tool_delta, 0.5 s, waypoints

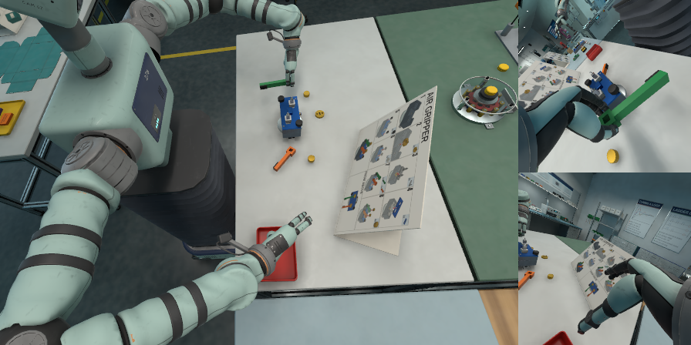R -5 628 174, 13 85 51, 87 -34 35, 81, tips 13 -10 103, 18 89 104, 3 90 105. L 28 747 778, -4 100 -1, -4 1 100, 21, tips 13 -23 104, 18 -56 105, 3 -57 105. Base. Camera 1714, -10 88 46, 99 12 0

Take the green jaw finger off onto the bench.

R499500500 L496521574499501500485t501486496i499509498m500504499 B500500500
